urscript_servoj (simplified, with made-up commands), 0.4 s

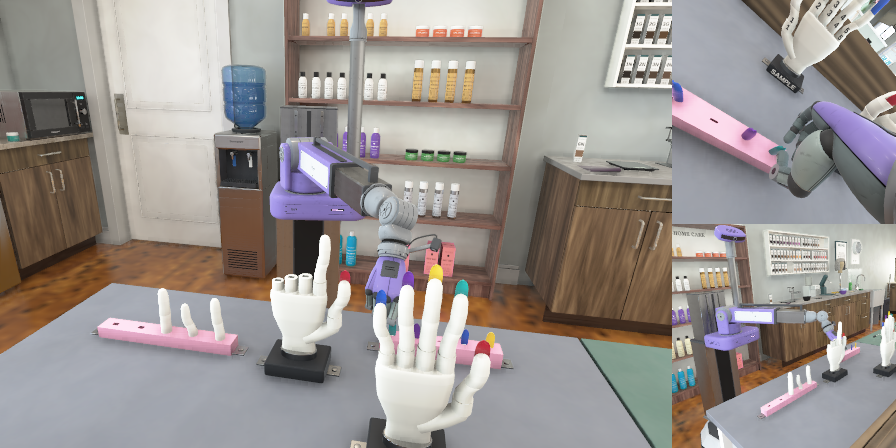R joints -21 87 158 -24 -60 45, 751 210 860, -3 1 -100, 96 -29 -3, 1, tips 18 34 104, 18 62 104, 6 36 87, -9 31 78, -18 33 70. Torso joints 600. Base. Camera 1468 64 1317, -95 3 -32, 2 100 3
servoj([-0.3590, 1.5163, 0.158, -0.4125, -1.0452, 0.7789])
rq_move(254)
set_thumb([0.018, 0.034, 0.104])
set_index([0.018, 0.062, 0.104])
set_middle([0.006, 0.036, 0.087])
set_ring([-0.009, 0.031, 0.078])
set_little([-0.018, 0.033, 0.070])
set_torso([0.600])
set_base([0.000, 0.000, 0.0000])

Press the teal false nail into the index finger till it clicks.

servoj([-0.3555, 1.5069, 0.164, -0.3960, -1.0623, 0.7754])
rq_move(255)
set_thumb([0.018, 0.038, 0.104])
set_index([0.019, 0.055, 0.103])
set_little([-0.018, 0.033, 0.071])
